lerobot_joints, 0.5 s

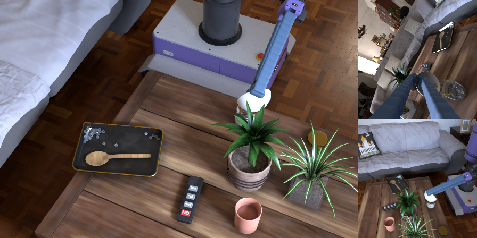R joints 37 83 122 -132 82 90, 371 -636 209, -1 -91 -40, -35 38 -86, 6. Torso joints 191. Camera 649 -1712 1427, -28 56 -78, 90 43 -2
{"j1.pos": 37.3, "j2.pos": 82.9, "j3.pos": 122.1, "j4.pos": -132.4, "j5.pos": 82.3, "j6.pos": 89.5, "grip.pos": 3, "t1.pos": 191.4}

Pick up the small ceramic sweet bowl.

{"j1.pos": 30.8, "j2.pos": 92.1, "j3.pos": 114.4, "j4.pos": -117.5, "j5.pos": 91.1, "j6.pos": 103.6, "grip.pos": 0, "t1.pos": 191.5}
